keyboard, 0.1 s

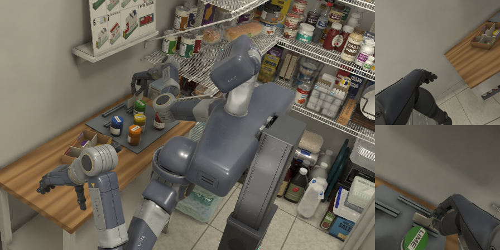R -71 961 1625, -16 98 -8, -83 -9 55, 0, tips 15 39 124, 23 52 125, 6 53 125, -9 40 60, -21 39 54. L -188 829 788, 0 100 0, 87 0 -50, 96, tips 15 12 123, 21 -106 124, 4 -106 125, -13 -107 122, -28 -104 102. Base. Camera 1070, 10 56 82, 98 -18 0

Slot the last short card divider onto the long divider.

R> a3 r12 s9 e2
